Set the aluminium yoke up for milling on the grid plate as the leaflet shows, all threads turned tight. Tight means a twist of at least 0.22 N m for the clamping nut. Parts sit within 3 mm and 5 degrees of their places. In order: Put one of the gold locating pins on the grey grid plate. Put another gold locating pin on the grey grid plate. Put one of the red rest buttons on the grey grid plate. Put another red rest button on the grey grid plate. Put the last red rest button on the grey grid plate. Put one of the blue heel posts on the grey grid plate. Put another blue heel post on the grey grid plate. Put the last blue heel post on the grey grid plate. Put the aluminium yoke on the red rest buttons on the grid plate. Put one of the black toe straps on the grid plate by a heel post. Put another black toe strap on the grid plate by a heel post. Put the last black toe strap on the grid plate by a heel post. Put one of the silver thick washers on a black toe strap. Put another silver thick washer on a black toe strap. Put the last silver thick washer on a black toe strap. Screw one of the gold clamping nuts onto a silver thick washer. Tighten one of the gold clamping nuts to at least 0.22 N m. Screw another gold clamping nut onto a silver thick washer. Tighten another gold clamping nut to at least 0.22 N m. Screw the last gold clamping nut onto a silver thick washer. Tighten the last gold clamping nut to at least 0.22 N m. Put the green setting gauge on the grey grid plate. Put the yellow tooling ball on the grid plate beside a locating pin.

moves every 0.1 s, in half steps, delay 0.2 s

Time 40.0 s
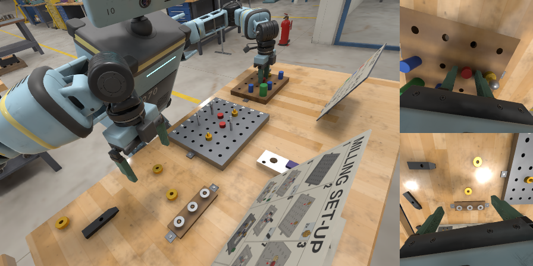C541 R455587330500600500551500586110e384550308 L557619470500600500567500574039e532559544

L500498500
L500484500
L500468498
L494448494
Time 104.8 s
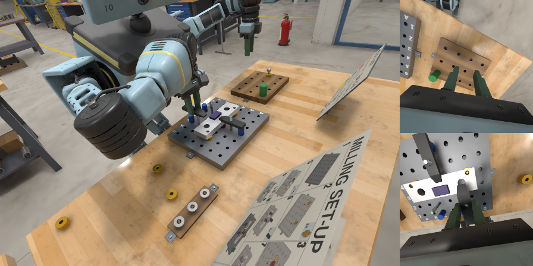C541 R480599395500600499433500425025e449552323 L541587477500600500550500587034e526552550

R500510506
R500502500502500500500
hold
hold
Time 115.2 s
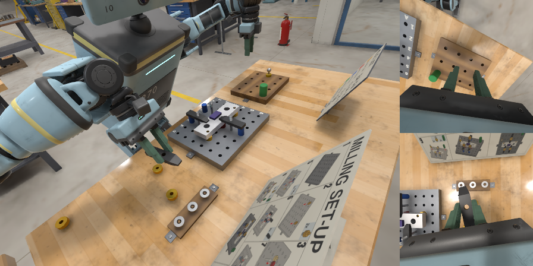C541 R464587335535591478447500415025e383558307 L541587477500600500550500587034e526552550

R537500598502508500500e635464518
R537500598502508500500e637466530
R535498598500508500500e630454543
R537498598500508500500e621442559
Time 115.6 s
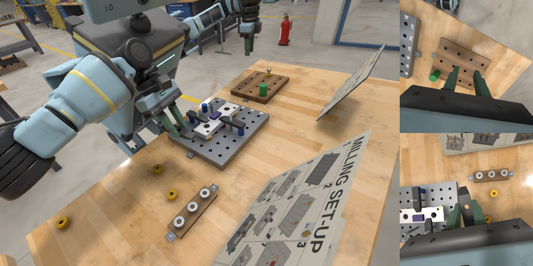C541 R473588357533591476442500418025e413551308 L541587477500600500550500587034e526552550

R537500598500506500500e604436568
R537500600500506500500e598436582
R535500598500506500500e591456585
R537500598502506498500e585472591
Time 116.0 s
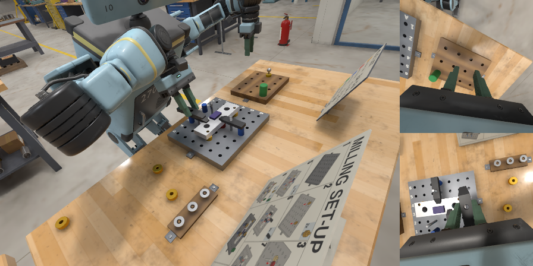C541 R481588379532591474438499422025e440539320 L541587477500600500550500587034e526552550

R537508596502506498500
R535518592500504500500
R530534580500502500500
R521552557
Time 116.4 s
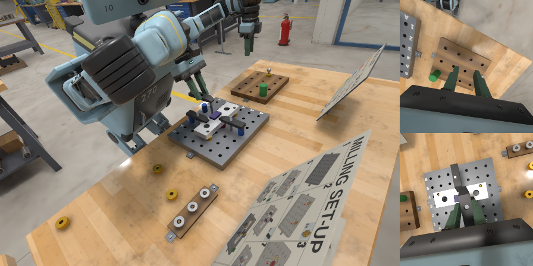C541 R489588401531591473434500425025e459532341 L541587477500600500550500587034e526552550

R512554531
R505538510502500500500
R500522502
hold
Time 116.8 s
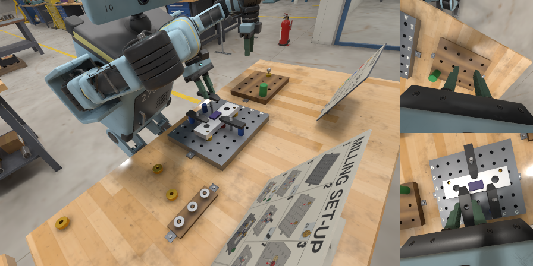C541 R494598414530591472433500426025e470537354 L541587477500600500550500587034e526552551

hold
hold
R502504500500502498500
R504508502502502496500
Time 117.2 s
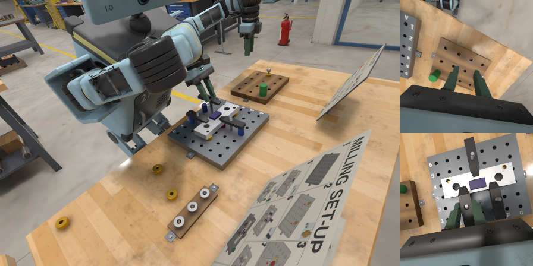C541 R494601414530591473433500426025e470538354 L541587477500600500550500587034e526552551

R502512502
R500516500500500498500
R500522500
R500524500
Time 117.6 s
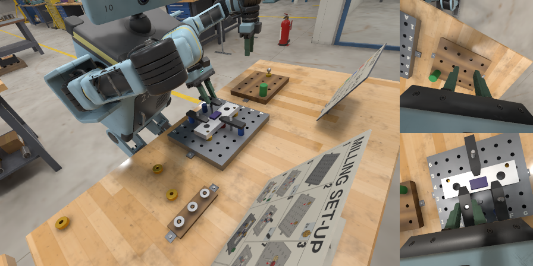C541 R495604415532591473432502426025e471539354 L541587477500600500550500587034e526552551

R500522500
R498518500
R498510500
R500504500
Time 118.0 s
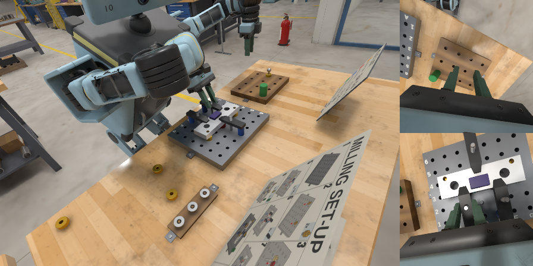C541 R495609415532591473432502426025e472542355 L541587477500600500550500587034e526552551

hold
hold
R500502500500500500513
hold
hold
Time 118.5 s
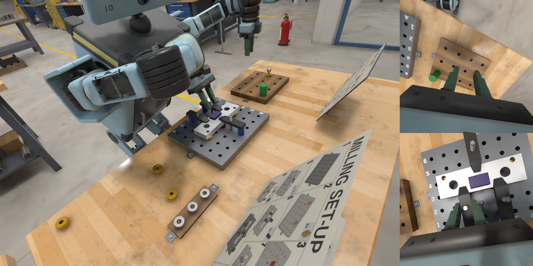C541 R495610415532591473432502426025e472543355 L541587477500600500550500587034e526552551

hold
R500492500
R500480500e494482498
R500462492
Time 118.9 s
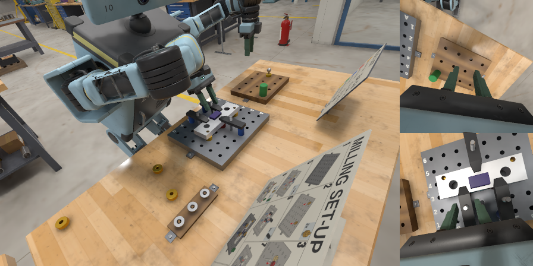C541 R495610415532591473432502426038e472543355 L541587477500600500550500587034e526552551

R497442478
R495440454502494502506
R492454427504482506500
R489474411506470508500
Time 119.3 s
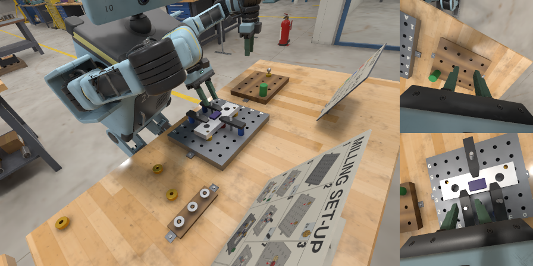C541 R494602412532591473432502426038e469538352 L541587477500600500550500587034e526552551

R489490407507462510500
R489496405505456512500e399530398
R487500405505452514500e395534412
R487500405503452516500e398532428
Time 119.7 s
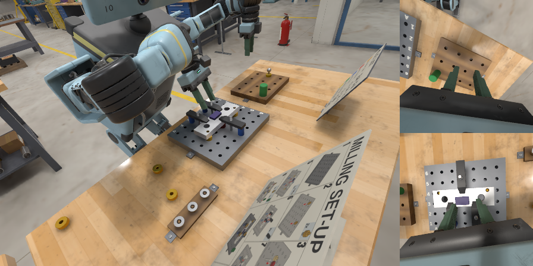C541 R492595394531594483449502414044e453540330 L541587477500600500550500587034e526552551

R487500403503450516500
R487500403501448516500
R485500403499446516500
R485500401497448516500
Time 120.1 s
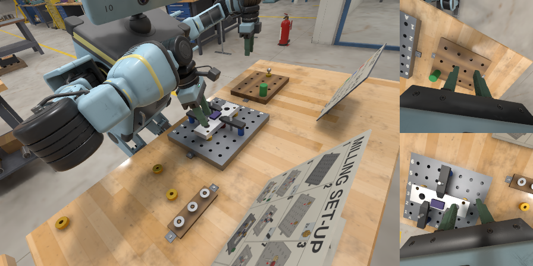C541 R489595372523597497483501401044e430547313 L541587477500600500550500587034e526552551

R485500401495450516500
R487506401493452514500e459510490
R487514401493454514500e464506492
R489532409493460512500
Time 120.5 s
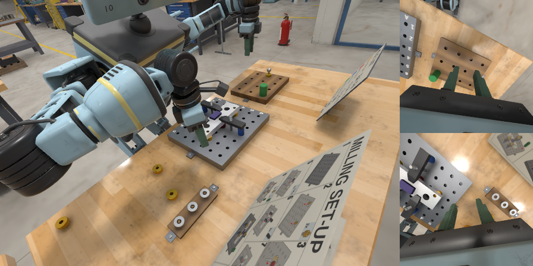C541 R486595350511599503522501403044e416553308 L541587477500600500550500587034e526552551

R492556425493468510500
R495572450496478506500
R497574474
R499564490498498500500
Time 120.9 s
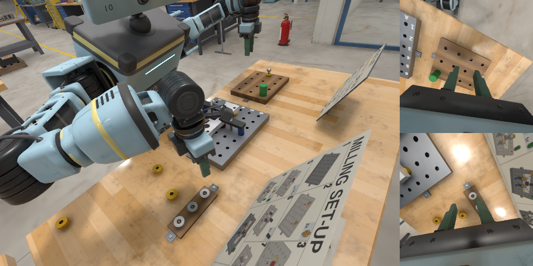C541 R483603331501600501550501414044e410556307 L541587477500600500550500587034e526552551

R500542498
R500522500
hold
hold
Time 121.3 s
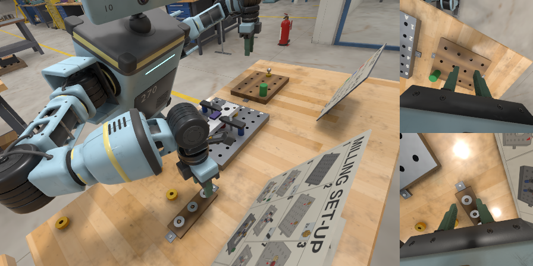C541 R482616327500600500554500416044e409562306 L541587477500600500550500587034e526552551

hold
R502506500
R502512498
R500518498
R500522500
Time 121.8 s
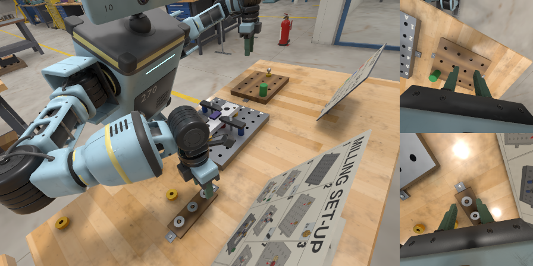C541 R482618327500600500554500416044e409562306 L541587477500600500550500587034e526552551

R500518500
R500512500
R500506500
hold
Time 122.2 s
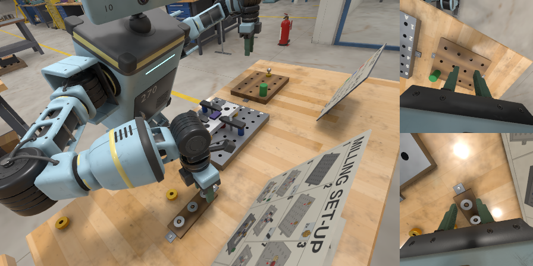C541 R482622327500600500554500416044e409564306 L541587477500600500550500587034e526552551

R500500500500500500472
hold
hold
hold
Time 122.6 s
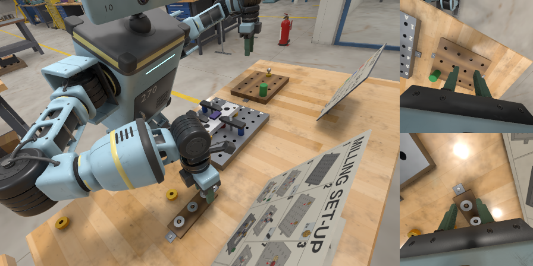C541 R482623327500600500554500416040e409564306 L541587477500600500550500587034e526552551

R500496500
R500484500
R500466500e500480500
R500438502
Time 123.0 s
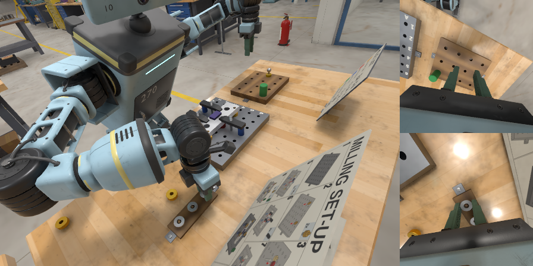C541 R482622327500600500554500416026e409564306 L541587477500600500550500587034e526552551

R500412508
R502406528500496500500
R505414552500492500500
R510440579500488502500
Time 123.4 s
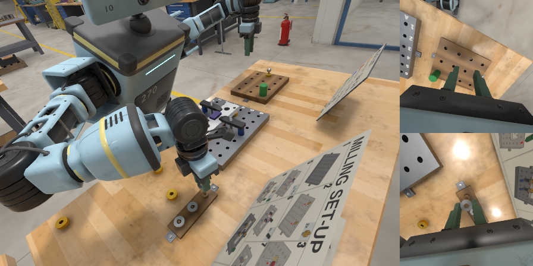C541 R482609327500600500554500416026e409559306 L541587477500600500550500587034e526552551

R511468597500484502500e553470515
R512486607500482500500
R512496609500480500500
R512502607502478500500
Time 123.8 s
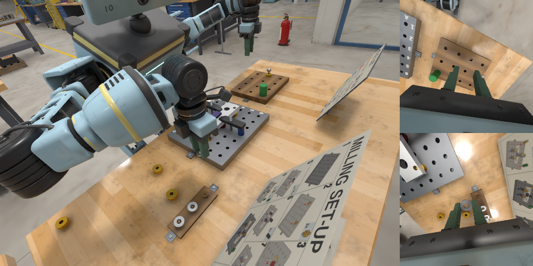C541 R485595344500600499561500421026e418552308 L541587477500600500550500587034e526552551

R514502607502478500500
R514502609500478500500e580486540
R512500609500478500500e579480548
R512500609500480500500
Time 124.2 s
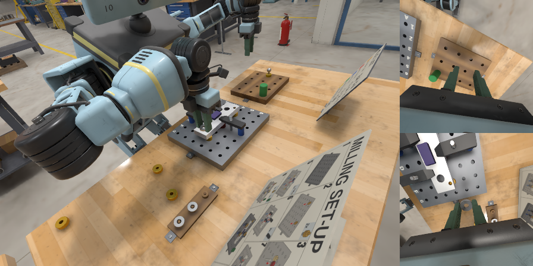C541 R488595368500600500573500432026e434550314 L541587477500600500550500587034e526552550

R514502609502480500500
R514504609502480500500
R512506605500484500500
R511518593500488500500
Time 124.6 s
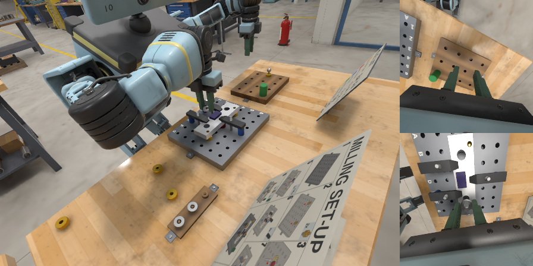C541 R491595392500600500583500445026e452546327 L541587477500600500550500587034e526552551

R510530575502490500500
R506532544
R503526518e511506515
R502514504
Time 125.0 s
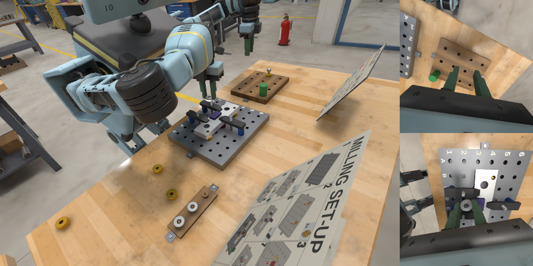C541 R493599413500600500589500454026e465547342 L541587477500600500550500587034e526552551

R500504500
hold
hold
R500506498 Le502512500
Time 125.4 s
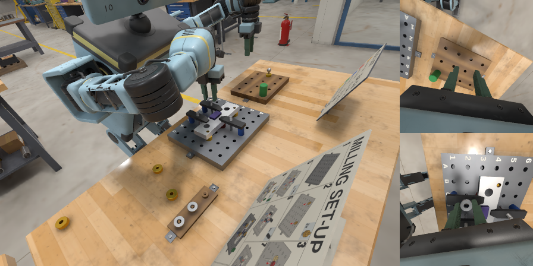C541 R494603415500600500589500454026e467548343 L541587477500600500550500587034e526552551

R500512498
R500514498
R502512500
R500518500
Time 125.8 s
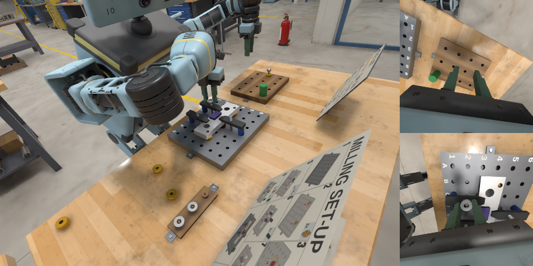C541 R494604415500600500589500454026e467550343 L541587477500600500550500587034e526553550

R500518500
R500512500
hold
hold
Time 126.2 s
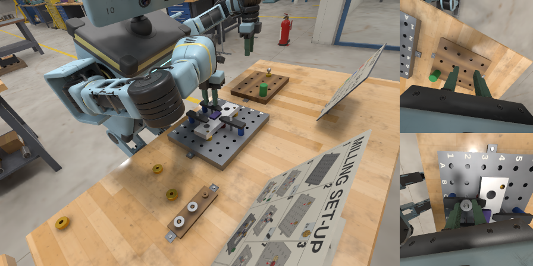C541 R494608415500600500589500454026e467552343 L541587477500600500550500587034e526553550

R500500500500500500514
hold
hold
hold
R500494498
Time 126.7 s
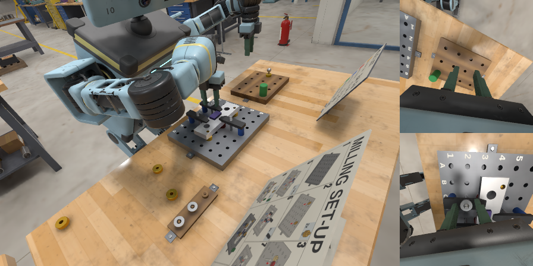C541 R494608415500600500589500454040e467552343 L541587477500600500550500587034e527553550

R500480496
R497468482
R490462455500498500500
R484468427500494500504
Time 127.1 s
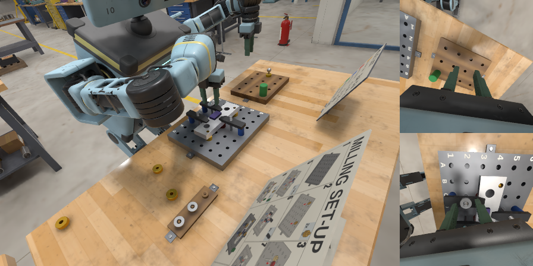C541 R494605414500600500589500454040e467551343 L541587477500600500550500587034e527553550

R481480409500490500500
R479490401498486500500
R480498399498484500500e422508430
R480500399500484500500e419512437
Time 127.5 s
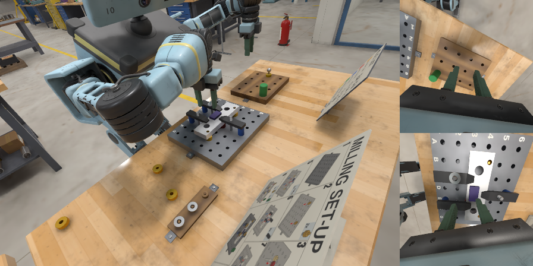C541 R490599397500600500591500459044e457549331 L541587477500600500550500587034e526553550

R480500399500482502500e417514443
R480500397500480502500
R482500399498480500500
R482498399498480500500
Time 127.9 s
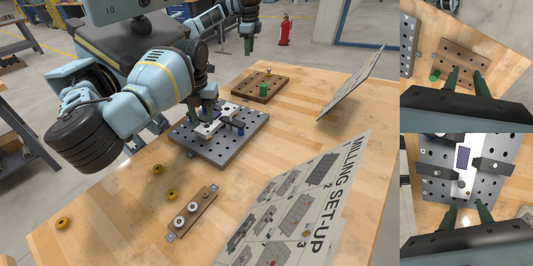C541 R485599375500600500596500472044e439552317 L541587477500600500550500587034e526553550

R480500399500482500500
R480500399500482500500e421510478
R482500399498482500500e429504484
R482502399498482500500
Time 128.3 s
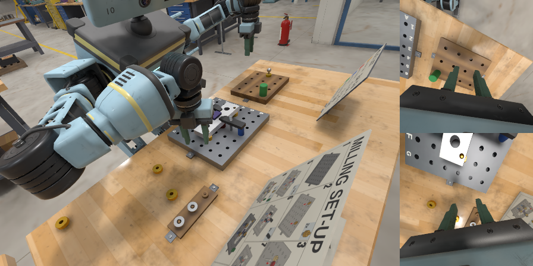C541 R481599352500600501599500486044e421556309 L541587477500600500550500587034e526553550

R482508399500482500500
R483522405500484500500
R485546417498488500500
R489564439498492500500
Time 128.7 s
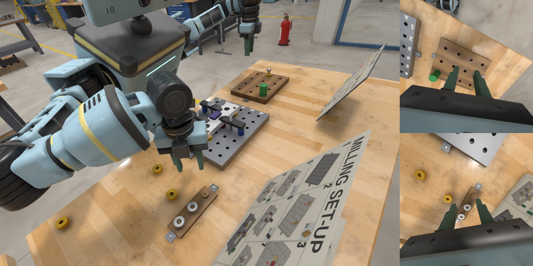C541 R476600329500600501600500500044e406559306 L541587477500600500550500587034e526553550

R494572464
R497562484
R498542494
R500524500
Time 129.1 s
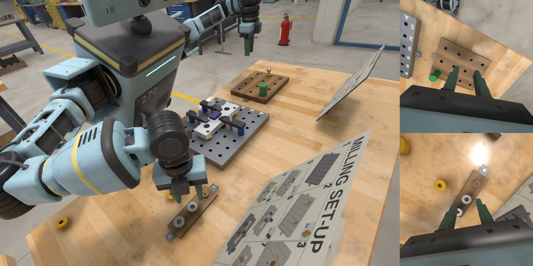C541 R474614318499600500600501505044e399564305 L541587477500600500550500587034e526553550

hold
hold
hold
R502508500
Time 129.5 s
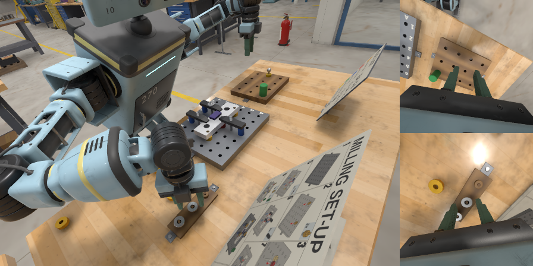C541 R474619317500600500600500505044e398566305 L541587477500600500550500587034e526553550

R502516500e502498500
R502518500
R502512500
R500508500
hold
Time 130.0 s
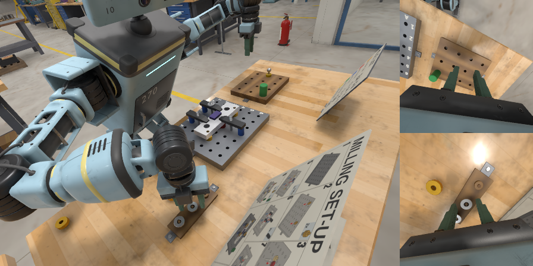C541 R474621317500600500600500505044e398566305 L541587477500600500550500587034e526553550

hold
R500500500500500500472
hold
hold
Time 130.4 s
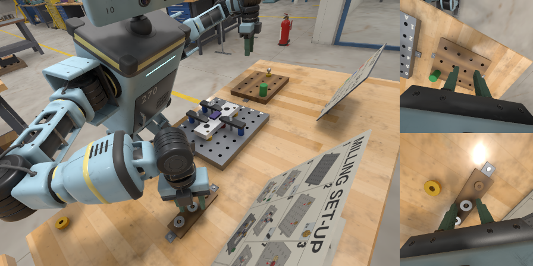C541 R474623317500600500600500505044e398567305 L541587477500600500550500587034e526553550

hold
R500498500
R500486500
R500470500
